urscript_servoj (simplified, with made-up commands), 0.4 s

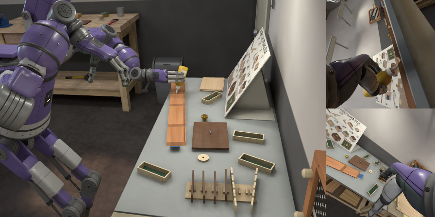R joints 117 59 -43 130 -97 111 -119, 416 -213 1159, 0 0 -100, 100 0 0, 96, tips 15 -12 123, 21 106 124, 4 106 125, -13 107 122. L joints 67 83 -79 114 -74 -46 78, 537 357 930, 90 40 -18, -44 83 -34, 28, tips 15 -22 124, 21 -65 125, 4 -66 125, -12 -66 121. Torso joints 400. Base. Camera 786 -1035 1507, -21 86 -46, 98 21 -6
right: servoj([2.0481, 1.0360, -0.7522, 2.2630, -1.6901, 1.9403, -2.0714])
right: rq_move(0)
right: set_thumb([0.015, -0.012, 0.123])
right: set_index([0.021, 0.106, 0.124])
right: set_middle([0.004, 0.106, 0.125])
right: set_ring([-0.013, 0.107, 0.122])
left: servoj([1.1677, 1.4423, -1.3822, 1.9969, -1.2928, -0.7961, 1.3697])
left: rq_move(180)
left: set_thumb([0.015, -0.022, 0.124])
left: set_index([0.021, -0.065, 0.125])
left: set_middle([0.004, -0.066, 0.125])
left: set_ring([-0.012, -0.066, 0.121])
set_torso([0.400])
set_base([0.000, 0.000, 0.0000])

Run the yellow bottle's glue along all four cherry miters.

right: servoj([2.0505, 1.0353, -0.7512, 2.2618, -1.6886, 1.9418, -2.0716])
left: servoj([1.2866, 1.4055, -1.4644, 1.9396, -1.2784, -0.7643, 1.3842])
left: rq_move(219)
left: set_thumb([0.015, -0.036, 0.121])
left: set_index([0.020, -0.056, 0.123])
left: set_middle([0.004, -0.065, 0.125])
left: set_ring([-0.012, -0.064, 0.121])
